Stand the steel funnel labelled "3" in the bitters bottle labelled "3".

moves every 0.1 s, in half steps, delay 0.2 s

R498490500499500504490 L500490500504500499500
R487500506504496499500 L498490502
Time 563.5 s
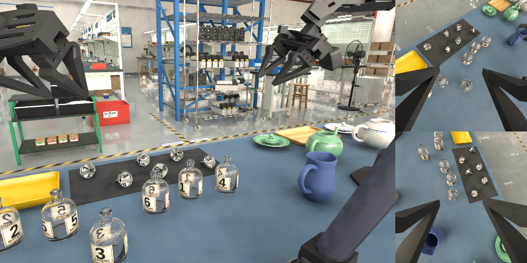C518 R539516403440580497478488597065 L455515345525573564593499464066

R466518516511490493500 L492488503502496498500
R444538525526476487500 L477490505502492498500
R430550527543456484500 L462490509502486498500
R426556528555440483500 L446490513502480500500
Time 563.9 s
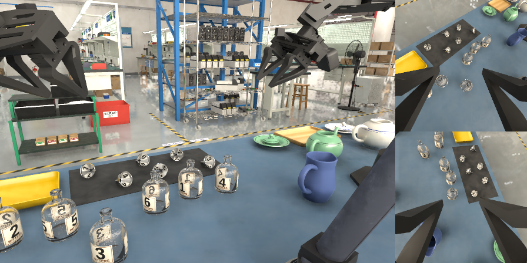C518 R536519404444583498473484595056 L454515345525573564594499465066

R426558528561430482500 L429490515502476500500
R430558529561426482500 L419490513504472501500
R432556527561424482500 L411490514504472499500
R436554526559422482500 L414490511504472499500
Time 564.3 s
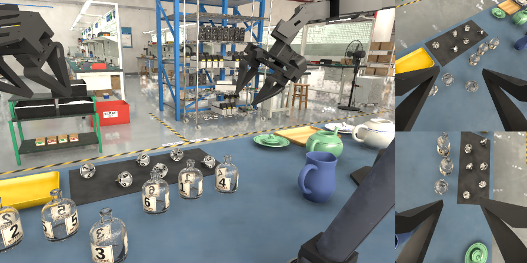C518 R526529408453588506440463572056 L445515347518573566597499475066

R440552524559420480500 L420490507502474498500
R444552523557420479500 L435492505502478500500
R447550521555420479500 L453492504502484500500
R449550519554420477500 L469492504
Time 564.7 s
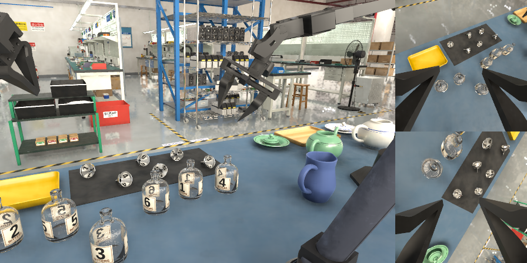C518 R517541413460590516412458520056 L432515347508573568599499490066

R453546520554420477500
R455546518552418475500
R459544517550418474500
R462542515546424476500
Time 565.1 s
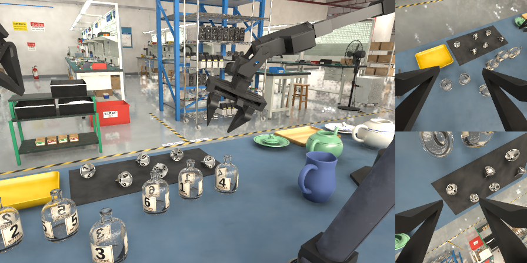C518 R512550416465590525409473469056 L429515347506573568600499493066

R464540513541432477500
R468536512531448482500
R474532513520468487500
R480524513509486493500
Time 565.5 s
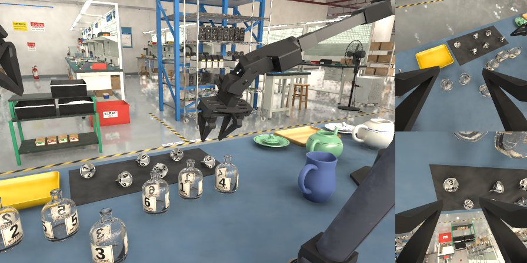C518 R508557418467589531422493437056 L429515347506573568600499493066

R483514510505496497500
R485502508
hold
R489490507
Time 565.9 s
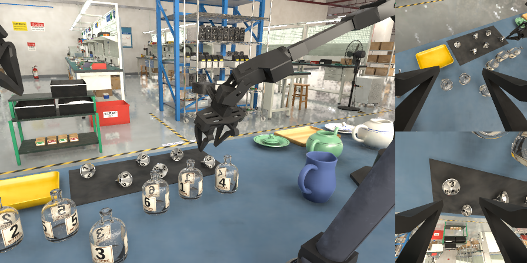C518 R507562419470590532426499433056 L429515347506573568600499493066

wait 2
R502482512
R514482518499498504500
R519512527498498498500
R516542528499498496500
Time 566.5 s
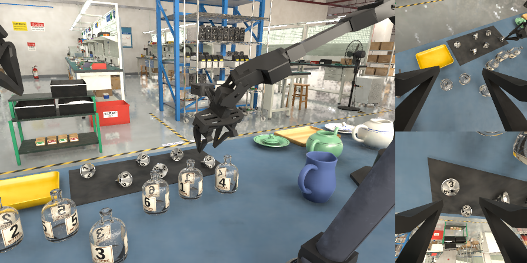C518 R507562419470590533426500433056 L429515347506573568600499493066

R505552525499500496500
R499562520
R496552514
R494536511
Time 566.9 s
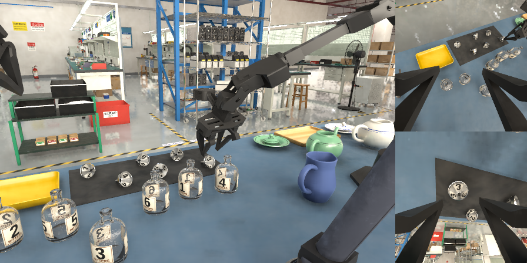C518 R509569423473591532427502432056 L429515347506573568600499493066

R491518509500500502500
R489504507499500504500
R489496507
hold
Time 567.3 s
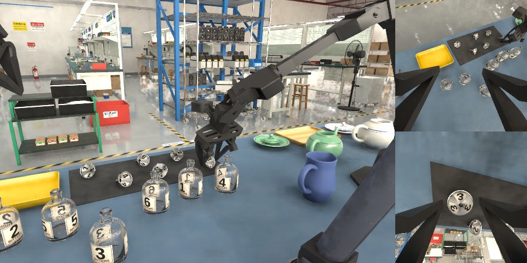C518 R508575424474591531427502432056 L429515347506573568600499493066

hold
R491490505501500504500
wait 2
R492490503501500504460
R492490503501500504460
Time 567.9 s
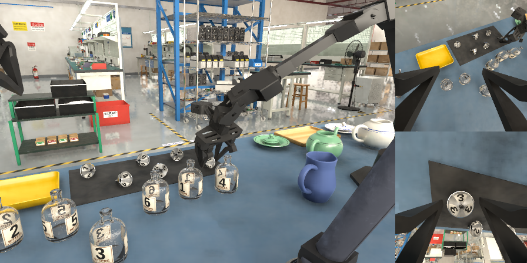C518 R508575424474591531427502432056 L429515347506573568600499493066

R492492503501500504460
R492492501499500504460
R492492501499500504463
hold
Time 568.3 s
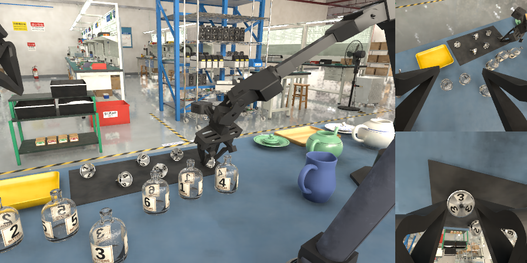C518 R508575425473591531426501432036 L429515347506573568600499493066

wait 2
R491450493500498512500
R488408482499500522500
R479370459489512537500
R468344437477530549500
R462354420465544552500
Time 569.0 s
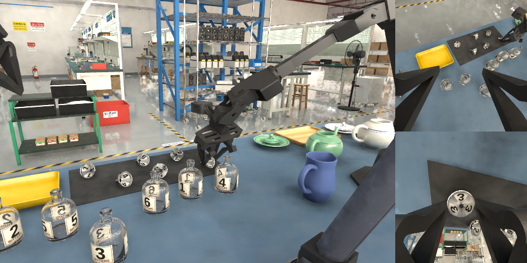C518 R507570423469590530426497433036 L429515347506573568600499493066

R462370410453552550500
R457380401445556547500
R452388391441556545500
R450406378438556538500
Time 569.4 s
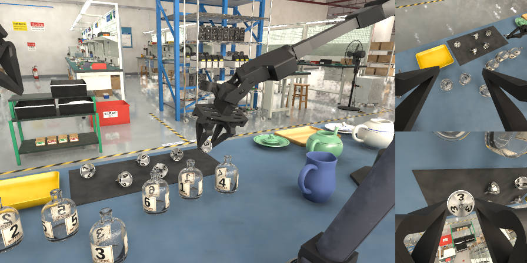C518 R504557412458588523415471455036 L429515347506573568600499493066

R447424370435554532500
R446430364432552527500
R446434364430552523500
R446446364427552516500
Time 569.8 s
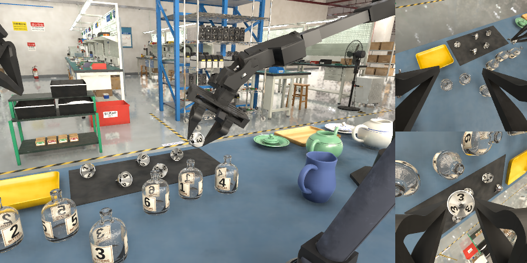C518 R497548395449586509414449497036 L429515347506573568600499493066

R448454364426550510500
R447462368427550504500
R449468372427550500500
R453474383428552496500
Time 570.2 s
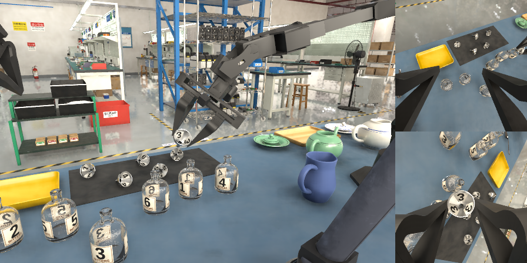C518 R489542372444582490425454547036 L429515347506573568600499493066

R460480394429552490500
R466486411435548489500
R470492425443542488500
R475500444459530490500
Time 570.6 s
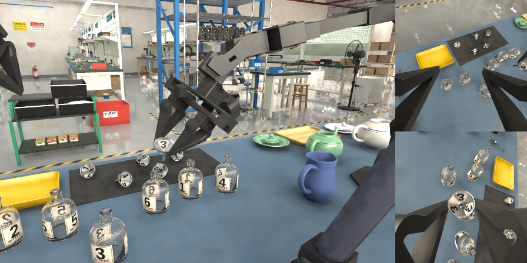C518 R484541356444579476442482579036 L429515348506573568600499493066

R478504457475518495500
R482500471486508498500
R485494480
R487488488
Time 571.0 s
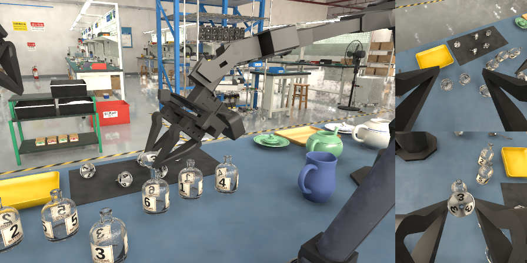C518 R481544349445578471452500588036 L429515348506573568600499493066

hold
hold
hold
R481484491495500503500
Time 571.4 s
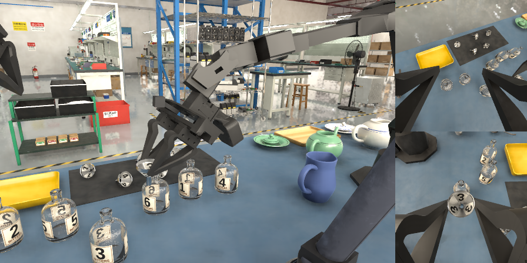C518 R481545348446578470453501588036 L429515348506573568600499493066

R467486488496500501500
R450486481494500499500
R438486478496500497500
R433484475496500497500
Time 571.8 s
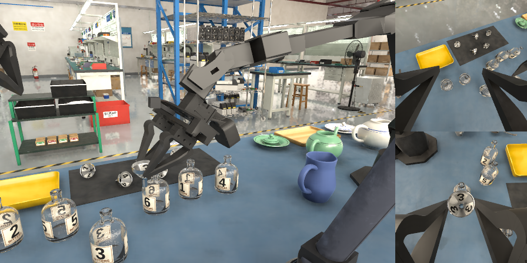C518 R478545347446579469452502588036 L429515348506573568600499493066

R435484475496500497500
R446486479
R460488482
R474492486
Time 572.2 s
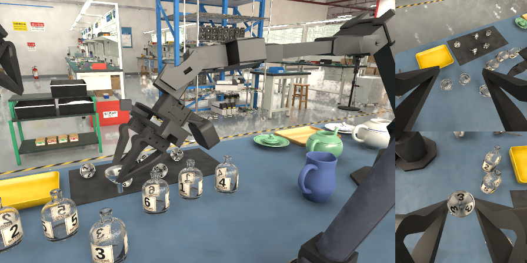C518 R468546343449580468453505588036 L429515348506573568600499493066

R483496490
R491498489
R493496489
R495492491
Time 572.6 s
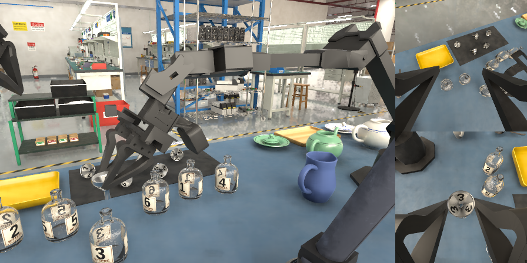C518 R466548342450580468453505588036 L429515348506573568600499493066

hold
hold
hold
hold
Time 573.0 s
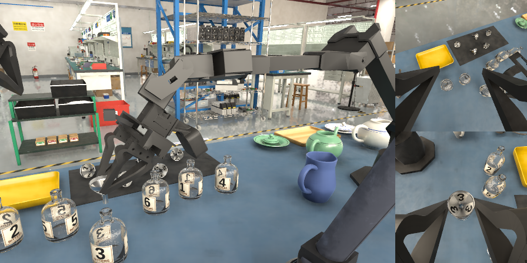C518 R465549341449580468453505588036 L429515348506573568600499493066

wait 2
R501492492
R501496490
R501498490
R501498492
R499498494
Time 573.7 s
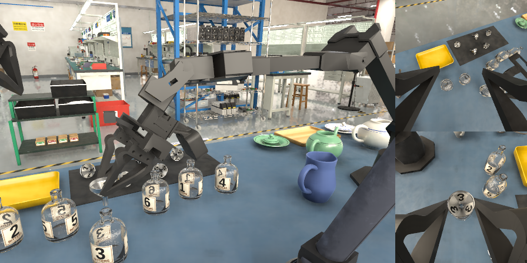C518 R465550341449580468453505588036 L429515348506573568600499493066

R499500494
R499504494
R499506494
hold
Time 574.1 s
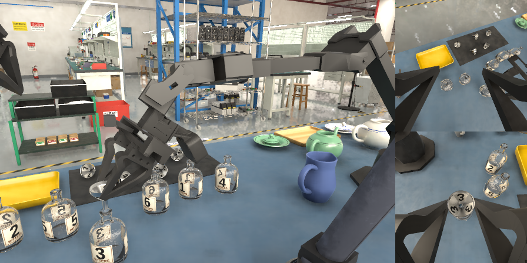C518 R465551341449580468453505588036 L429515348506573568600499493066

hold
hold
R501492496
hold
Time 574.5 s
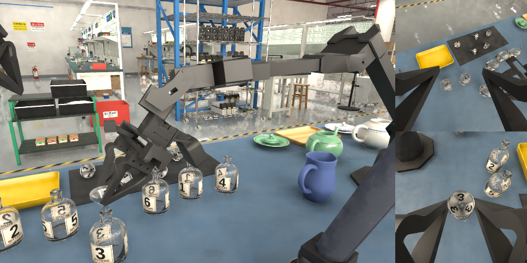C518 R465553341449580468453505588036 L429515348506573568600499493066

hold
hold
R499492496
R499498496
R501502496
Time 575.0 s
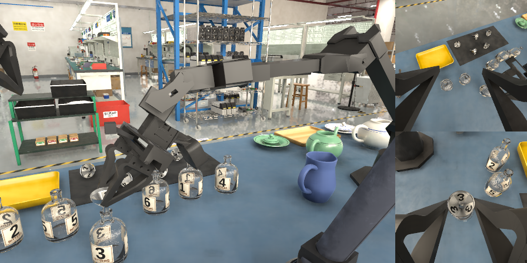C518 R465553341449580468453505588036 L429515348506573568600499493066

R501504496
hold
hold
hold
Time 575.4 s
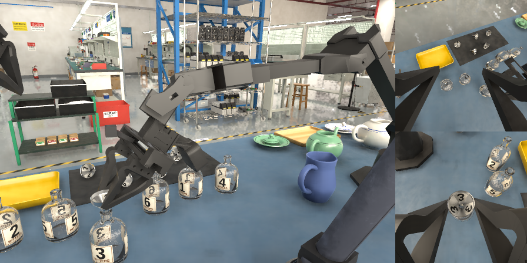C518 R466555341449580468453505588036 L429515348506573568600499493066

hold
R496462499497500508500
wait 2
R496462499
R496462499497500506520
hold
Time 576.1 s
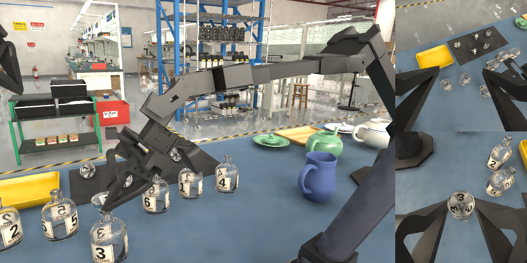C518 R465555340449579468453505588037 L429515348506573568600499493066

hold
hold
R496452501
R499428504499502510500
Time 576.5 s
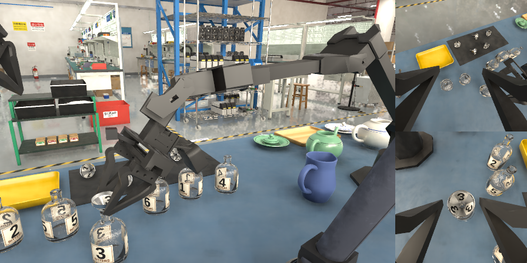C518 R466555340449580468453505588056 L429515348506573568600499493066

R503402508496502512500
R510376514496502514500
R520348519
R529328524
R537322527
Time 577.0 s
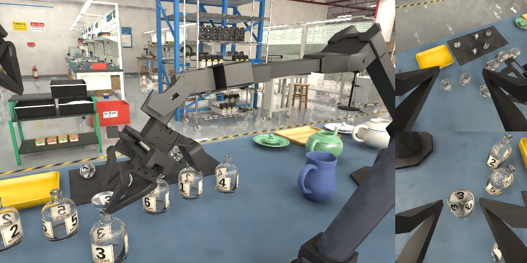C518 R467550342449580468453505588056 L429515348506573568600499493066

R539322527
R535332527
R529352522498500514500
R522372517 L500492502
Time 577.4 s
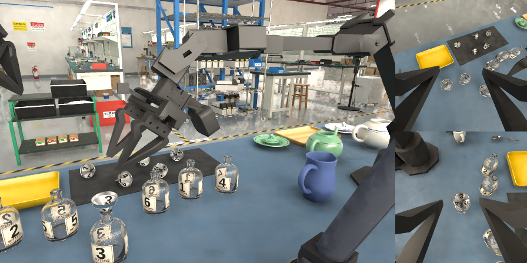C518 R472536345449580468453505588056 L429515348506573568600499493066

hold
hold
R507422507496502514500
R505424505
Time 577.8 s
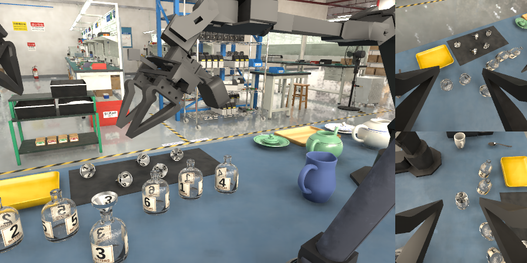C518 R474528346449580468453505588056 L429515348506573568600499493066

hold
hold
hold
hold
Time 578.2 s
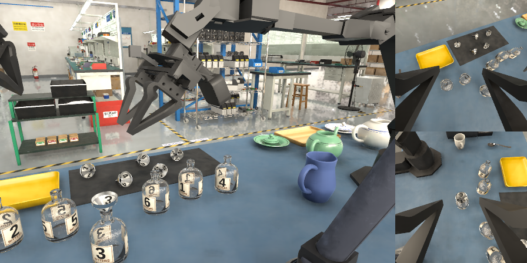C518 R474527346449580468453505588056 L429515348506573568600499493066

hold
hold
hold
hold
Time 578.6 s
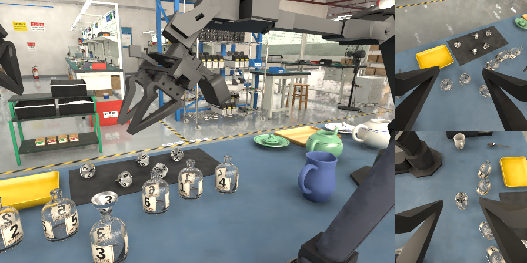C518 R474527347449580468453505588056 L429515348506573568600499493066

hold
hold
hold
hold
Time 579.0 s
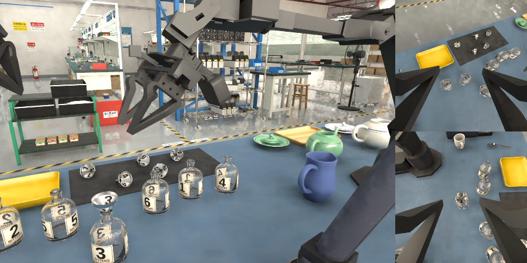C518 R474527347449580468453505588056 L429515348506573568600499493066

done
